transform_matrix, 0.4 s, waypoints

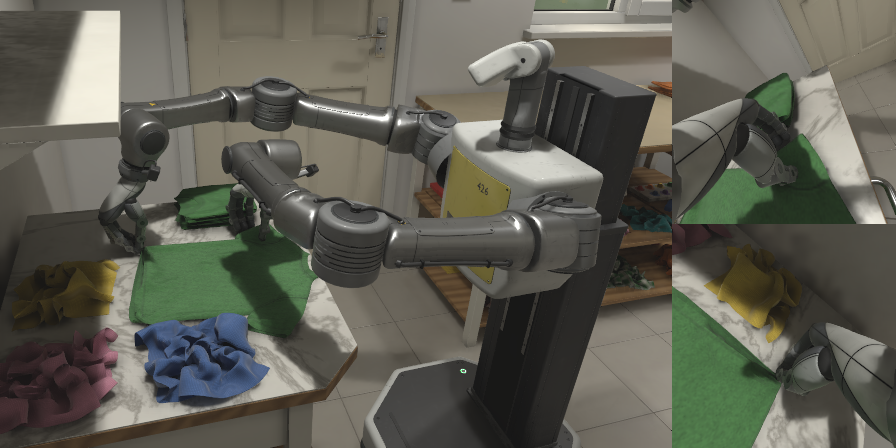R 771 -184 822, -34 1 -94, 94 0 -34, 0, tips 19 52 131, 20 61 136, 6 55 133, -11 53 131. L 529 -203 818, 0 0 -100, -37 93 0, 42, tips 14 -21 134, 25 -80 135, 7 -80 135, -12 -81 131. Base. Camera 742 901 1457, -30 -82 -49, -95 31 5
right matrix: 0.006 0.942 -0.337 0.771 1.000 -0.004 0.006 -0.184 0.005 -0.337 -0.942 0.822; gripper: 0.000; thumb: 0.019 0.052 0.131; index: 0.020 0.061 0.136; middle: 0.006 0.055 0.133; ring: -0.011 0.053 0.131
left matrix: -0.928 -0.372 0.003 0.529 -0.372 0.928 -0.001 -0.203 -0.003 -0.002 -1.000 0.818; gripper: 0.042; thumb: 0.014 -0.021 0.134; index: 0.025 -0.080 0.135; middle: 0.007 -0.080 0.135; ring: -0.012 -0.081 0.131
base: 0.000 0.000 0.000

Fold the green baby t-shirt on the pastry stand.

right matrix: 0.006 0.942 -0.337 0.772 1.000 -0.004 0.006 -0.184 0.004 -0.337 -0.942 0.822; thumb: 0.021 0.073 0.120; index: 0.021 0.039 0.127; middle: 0.006 0.051 0.131
left matrix: -0.928 -0.372 0.003 0.529 -0.372 0.928 0.000 -0.203 -0.003 -0.002 -1.000 0.816; gripper: 0.032; thumb: 0.015 -0.028 0.134; index: 0.025 -0.075 0.135; middle: 0.007 -0.076 0.135; ring: -0.012 -0.074 0.131
